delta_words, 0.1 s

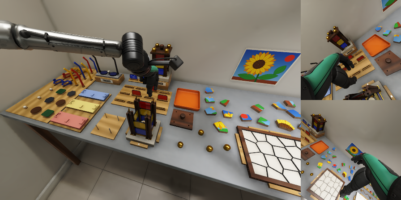R 409 43 188, 0 100 1, 16 -1 99, 96, tips 15 -12 123, 21 106 124, 4 106 125, -13 107 122, -28 104 102. L -2 299 378, 0 100 1, -26 1 -96, 27, tips 15 -26 125, 24 -68 125, 6 -68 125, -10 -40 66, -21 -39 59. Base. Head 9 33. Camera 461, -2 68 73, 100 3 0

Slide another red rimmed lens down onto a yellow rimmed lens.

R right 0 L right 24 down 36 away 46 cw 1 close 1t500500500i500500500m500500500r500500499l500500500 B500500500
